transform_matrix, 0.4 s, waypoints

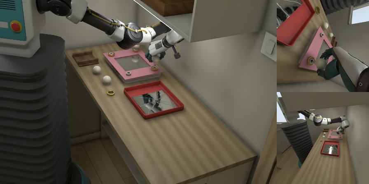R 435 -546 112, 58 3 -81, -29 94 -16, 35, tips 16 22 124, 25 72 125, 6 72 125, -10 43 56, -22 42 51. Base. Camera -1297 -668 1033, 83 10 -55, 15 -99 6
matrix: -0.762 -0.286 0.581 0.435 -0.328 0.944 0.035 -0.546 -0.559 -0.164 -0.813 0.112; gripper: 0.035; thumb: 0.016 0.022 0.124; index: 0.025 0.072 0.125; middle: 0.006 0.072 0.125; ring: -0.010 0.043 0.056; little: -0.022 0.042 0.051
base: 0.000 0.000 0.000

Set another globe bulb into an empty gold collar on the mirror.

matrix: -0.762 -0.287 0.581 0.435 -0.328 0.944 0.036 -0.547 -0.559 -0.164 -0.813 0.102; gripper: 0.021; thumb: 0.017 0.046 0.117; index: 0.023 0.058 0.122; middle: 0.006 0.060 0.121; little: -0.021 0.041 0.052
